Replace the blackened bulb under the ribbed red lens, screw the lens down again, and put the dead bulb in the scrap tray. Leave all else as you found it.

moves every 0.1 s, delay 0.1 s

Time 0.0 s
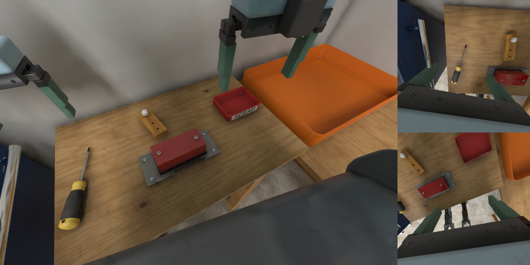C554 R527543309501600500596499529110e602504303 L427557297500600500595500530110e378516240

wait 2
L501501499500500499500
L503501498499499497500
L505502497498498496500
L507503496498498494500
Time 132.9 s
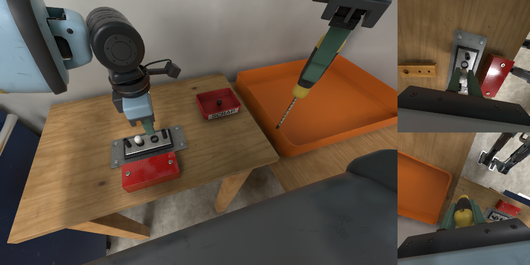C554 R548539307502600498440499420032e616515298 L470584313500600500530500405018e409513269

L503522499500499500500
L502519499
L501510500
L500505500
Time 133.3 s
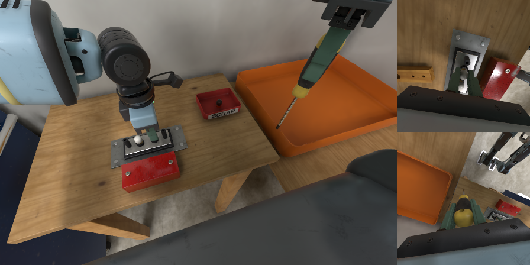C554 R548539307502600498440499420032e616515298 L471591313500600500531500405018e410517270

L500505500
L500506500
L500508500
L500507500e502500501
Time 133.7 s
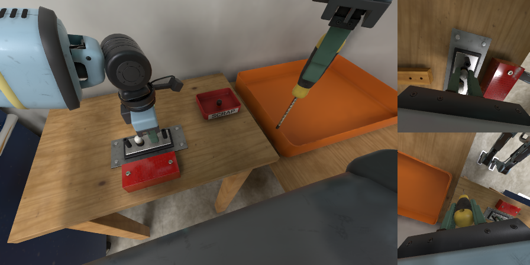C554 R548539307502600498440499420032e616515298 L471593313500600500531500405018e410518271

L500510500
L500513500
L500516500
hold
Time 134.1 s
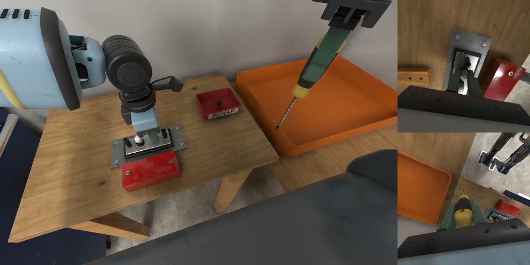C554 R548539307502600498440499420032e616515299 L471593314500600501531501405018e410518271

hold
L500515500
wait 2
L500511500
L500507500
L500503500
L500499500
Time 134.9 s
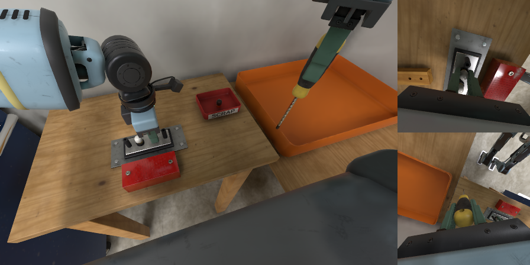C554 R548539307502600498440499420032e616515299 L471593313500600501531500405018e410517271

hold
hold
hold
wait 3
L500500500499500500523
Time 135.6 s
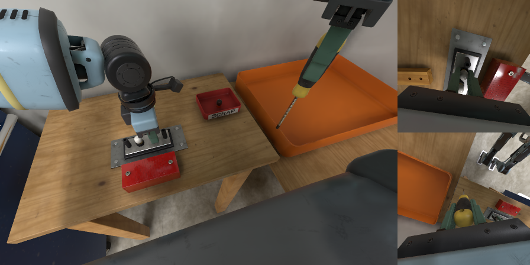C554 R548538307502600498440499420032e616515298 L471593313500600501531500405018e410518271

hold
hold
hold
L500498500
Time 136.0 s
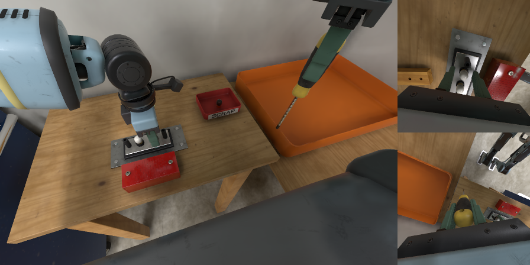C554 R548539307502600498440499420032e616515298 L471593313500600500531500405041e410518271

L500485500
L500471498500500500540e499482493
L500470486501500498540
L500478471502500495540
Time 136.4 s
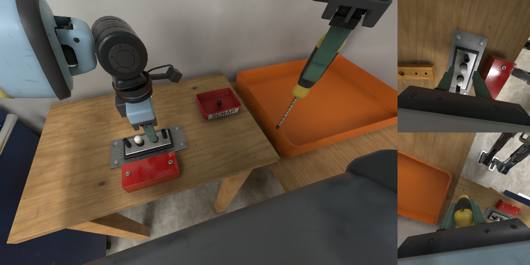C554 R548539307502600498440499420032e616515298 L471583311501600500531500405058e408512268

L499488462502500492528
L499496458502500491500
L499500463502500493500e475498480
L500500472502500495500e482497484
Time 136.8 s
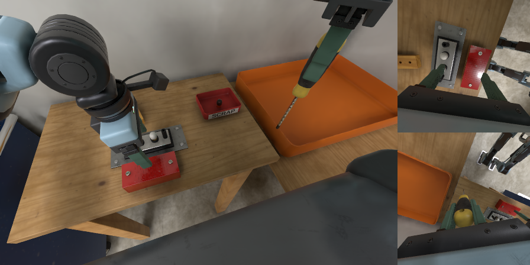C554 R548538307502600498440499420032e616515298 L471580294513599505531500405086e396510259

L501500483501500497500
L500500491500500498500
L499500496
hold
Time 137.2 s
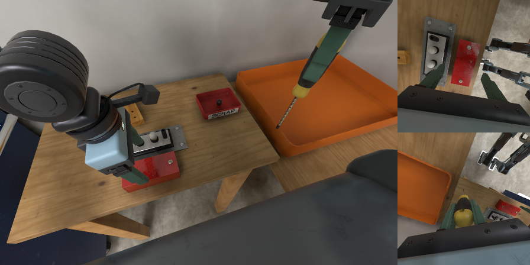C554 R548538307502600498440499420032e616515298 L471580289516599506531500405086e393510256

hold
hold
L507504501501500495500
L513509503503500490500
L513514503503501489500
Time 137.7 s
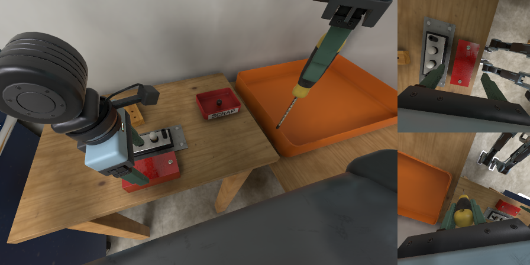C554 R548539307502600498440499420032e616515298 L473581289521598507531500405086e391513256

L511517503503501491500
L507519502502500494500
L503520501501500497500e499511503
L501521500e499508503
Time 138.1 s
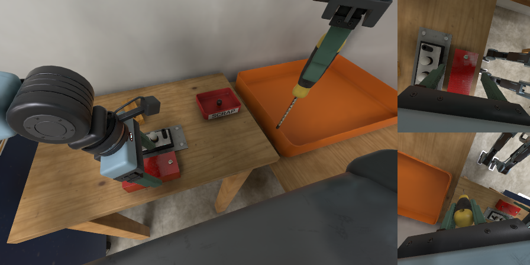C554 R548538307502600498440499420032e616515298 L477589290532594510531500405086e390520257

L501520500e500509504
L500512500e501507503
Le499501500
hold
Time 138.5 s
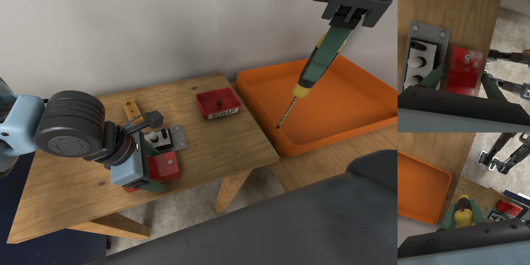C554 R548538307502600498440499420032e616515298 L477595290532594510530500405086e390522258

L500500499500500500469
hold
hold
hold
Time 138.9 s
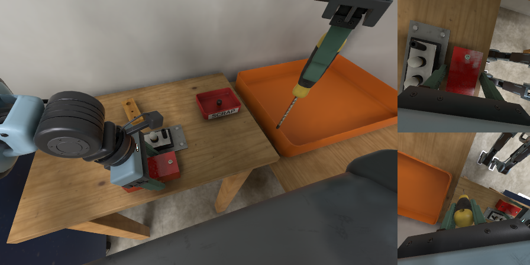C554 R548538307502600498440499420032e616515298 L477595290532594510530500405063e390522258

hold
hold
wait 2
L500483500
L500467501
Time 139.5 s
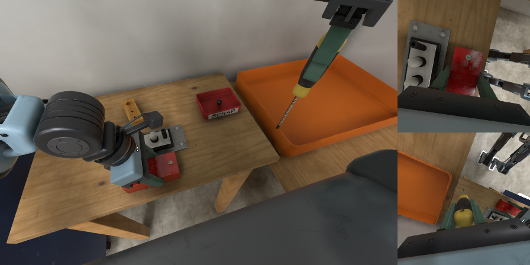C554 R548538307502600498440499420032e616515298 L477593290533594510530500405058e390521257

L498459506e498480491
L496461513e500482493
L492474527e502493499
L488490540500499500500e503504505
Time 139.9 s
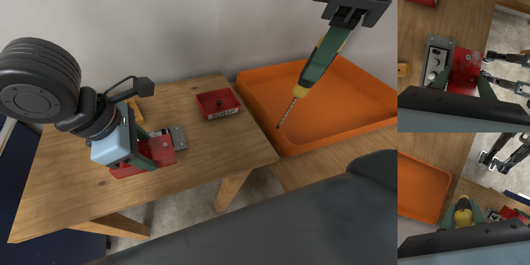C554 R548539307502600498440499420032e616515299 L475577297532594510530500405058e390515255

L487501544e506510510
L489504539e505510509
L493513525501500500500e503511507
L497520510e502509505
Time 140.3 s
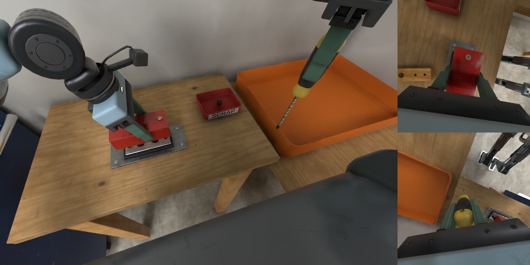C554 R548538307502600498440499420032e616515298 L470579312533594510531500405058e392519259

L499516502
L500508500
L500504500
L500503500
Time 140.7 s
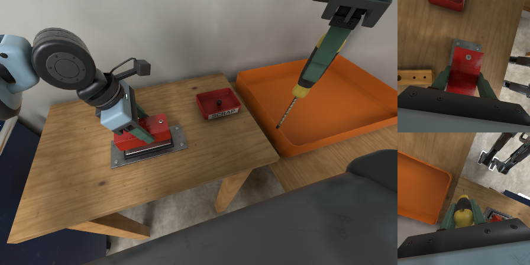C554 R548539307502600498440499420032e616515298 L470585313532594511531500405058e392521260

hold
hold
hold
L500504499
L500508499
